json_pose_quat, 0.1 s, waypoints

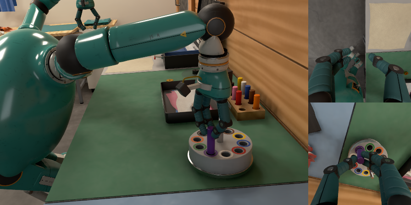R 165 -751 114, 2 3 -100, 24 97 3, 7, tips 0 -13 145, 12 11 146, -12 12 146. L 426 245 232, 1 0 -100, 71 -71 0, 42, tips 0 30 146, 12 -29 147, -12 -29 146. Base. Camera -277 -1098 433, 58 71 -40, 75 -65 -7
{"right": {"position": [0.165, -0.751, 0.114], "rotation": [0.008, 0.123, 0.992, 0.016], "gripper": 0.007, "thumb": [0.000, -0.013, 0.145], "index": [0.012, 0.011, 0.146], "middle": [-0.012, 0.012, 0.146]}, "left": {"position": [0.426, 0.245, 0.232], "rotation": [0.000, -0.924, -0.383, -0.005], "gripper": 0.042, "thumb": [0.000, 0.030, 0.146], "index": [0.012, -0.029, 0.147], "middle": [-0.012, -0.029, 0.146]}, "base": [0.000, 0.000, 0.000]}

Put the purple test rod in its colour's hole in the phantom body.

{"right": {"position": [0.164, -0.751, 0.113], "rotation": [0.006, 0.122, 0.992, 0.010], "gripper": 0.000, "thumb": [0.000, -0.002, 0.140], "index": [0.012, 0.003, 0.143], "middle": [-0.012, 0.002, 0.142]}, "left": {"index": [0.012, -0.028, 0.147]}, "base": [0.000, 0.000, -0.001]}
